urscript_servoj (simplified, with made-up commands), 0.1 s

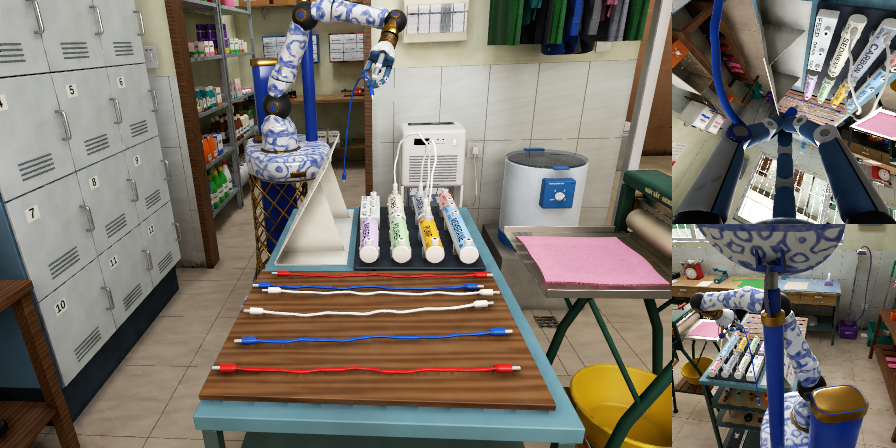R joints -65 17 -7 85 -40 90 17, 415 270 1215, 48 -49 -73, 71 71 -1, 0, tips 0 -9 148, 5 3 146, -7 6 149. Torso joints 562. Base. Camera 1876 -214 1345, -90 21 -37, 24 97 -4
servoj([-1.1344, 0.3005, -0.1301, 1.4893, -0.6894, 1.5670, 0.2974])
rq_move(255)
set_thumb([0.000, -0.009, 0.148])
set_index([0.005, 0.003, 0.146])
set_middle([-0.007, 0.006, 0.149])
set_torso([0.562])
set_base([0.000, 0.000, 0.0000])

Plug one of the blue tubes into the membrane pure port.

servoj([-1.1341, 0.3007, -0.1301, 1.4888, -0.6890, 1.5676, 0.2965])
set_thumb([0.000, 0.000, 0.143])
set_index([-0.002, -0.001, 0.142])
set_middle([0.004, -0.002, 0.142])
set_base([0.000, 0.009, -0.0260])
